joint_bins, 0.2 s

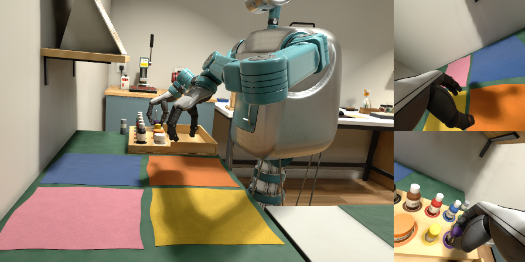R joints 40 53 -55 135 19 -92 92, 431 -220 871, 7 16 -98, 90 -43 0, 18, tips 15 28 125, 21 61 126, 4 60 125. L joints 79 45 -85 139 43 -115 119, 402 203 930, 0 0 -100, -82 -57 0, 60, tips 15 -10 124, 21 -85 125, 4 -84 125. Torso joints 287. Base. Camera 570 1006 1131, -24 -94 -22, -97 23 9

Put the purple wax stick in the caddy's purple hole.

127 128 127 127 126 130 128 7 128 128 128 128 128 128 128 128 128 128 128 128 128 128 128 128 159 128 128 128 128 128 128 128 128 128 128 128 128 128
